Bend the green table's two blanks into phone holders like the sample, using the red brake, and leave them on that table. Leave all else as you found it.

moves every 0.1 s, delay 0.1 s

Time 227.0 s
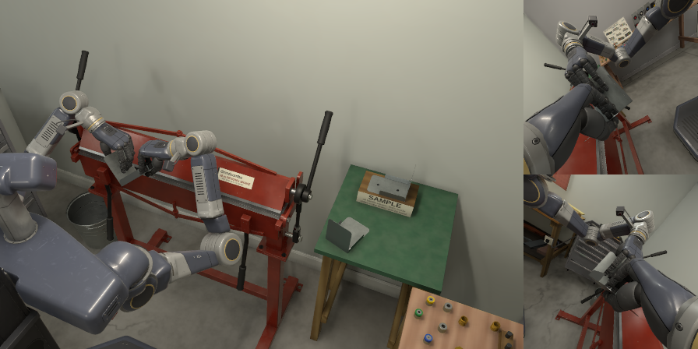C544 R419737505461592504416463540000t517540622i520556627m502554627r488548622l473549609e477760449 L398742514515597480410522537001t517462621i523445627m505446628r488452622l472451609e317750513

R493501499500501500500t500499500i500502500m500502500r500502500l500502500 L505500495502499503500
R495500498501502504500t500499499i499505500m500504500r500503500l500503500 L504500495500499500500
R499500497503503507500t501501499i499505500m500505500r500505500l500504500 L503501495499498498500
R504500496504504509500t500496500i500512500m500511499r500512500l500512500 L502501497499498497500i497516492m499508495e496504498
R513499492505504510500t499487501i501516499m501514499r500516500l498519500 L501500498499498498500t501473488i497515493
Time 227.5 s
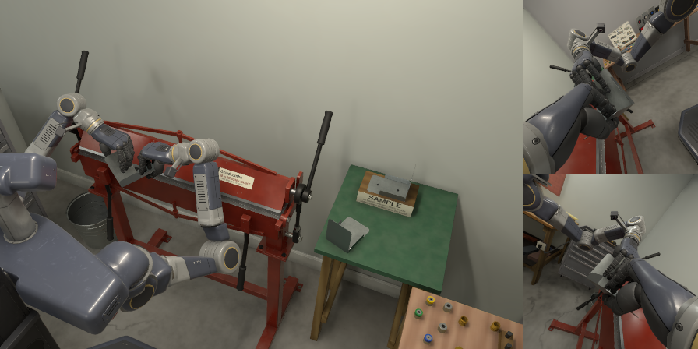C544 R419738504452587511423452542009t516533623i519557627m502558627r487552622l473552609e476769444 L399742513522595478410528533000t517462622i522449625m505450626r488454621l472451609e315754512

R521499489505504511500t499484501i501512499m501510499l500515500 L501499498500499499500
R526499488506504512500t499486501i501505499r500509500l500510500 Lt501473487m501504499
R527500487506504512500t499491500i501500499
R527501486505506511500t499496500
R526503486504507510500t499502500e494519475 Lt500474487i492515493m500504498r501504498
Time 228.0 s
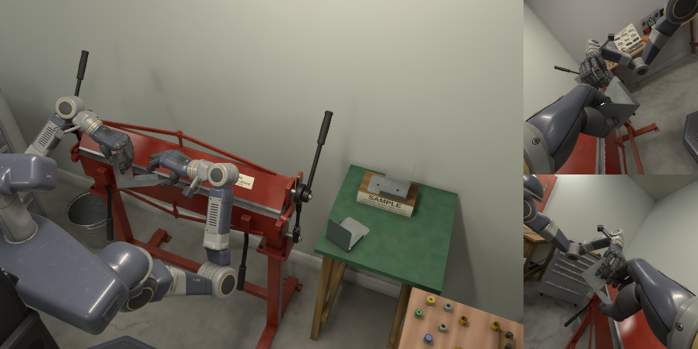C544 R430738499435572524440432542041t515514624i521569626m503570625r487569622l472571610e473781432 L399742513524595478410530532000t519461623i527450625m505452625r488453622l472451609e314754511

R525506486503510507500t500508501 Li492516492l501501500
R525509487501514505500t500510500m501499500
R524511487500516503500
R523513487500517502500t500504500 L499499499
R523513486500518502500
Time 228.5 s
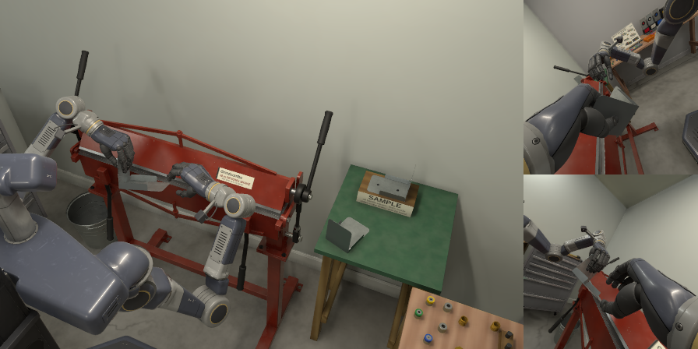C544 R444742493436564543459425552031t515523624i521569625m504569625r487570622l472572610e466792418 L399742513524595478410530532000t517459622i520448626m504452625r488455621l473452609e314754511

R524513486500518501500
R524513487500518501500 Lm501503498r500501499
R523513488500518502500
R523513487499518502500
R522512487499518501500
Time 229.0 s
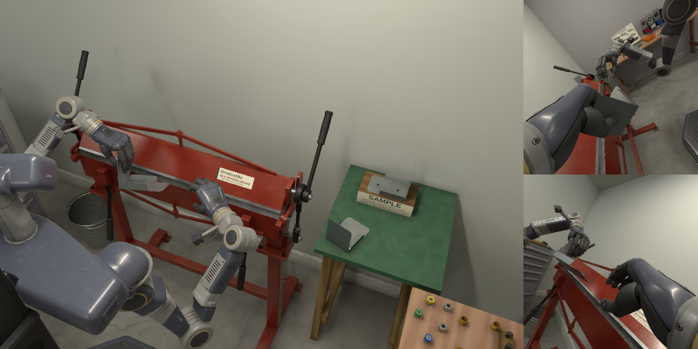C544 R458749487452562563483423562030t515524625i521569625m504569625r487570622l472572610e453799408 L399742513524595478410530532000t517459622i520448626m505451625r488455620l473452609e314754511

R522512488500517501500
R520511489500516501500
R515508491500512501500
R509505494500507501500 Lt501475487m500503499
hold
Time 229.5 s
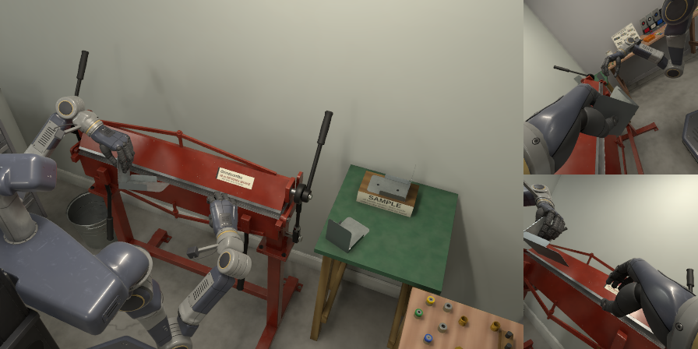C544 R469755482470561573502423564030t515524625i521569625m504569625r487570622l472572610e443802404 L399742513524595478410530532000t517459622i520448626m505451625r488454620l473452609e314754511

R501500499500501500500
hold
hold
hold
B501495498
B502486494
